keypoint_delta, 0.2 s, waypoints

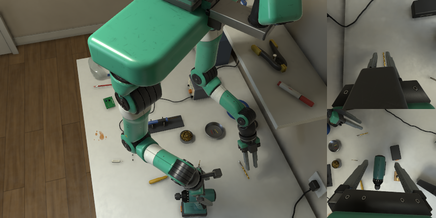R 154 1092 420, 42 90 12, 5 11 -99, 80. L 369 1248 588, 21 87 -44, -95 7 -32, 24. Base. Camera 1346, 0 82 58, 100 0 0

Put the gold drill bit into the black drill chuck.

R500500500500500500500500500 L511536503482510521482515524 B500500500
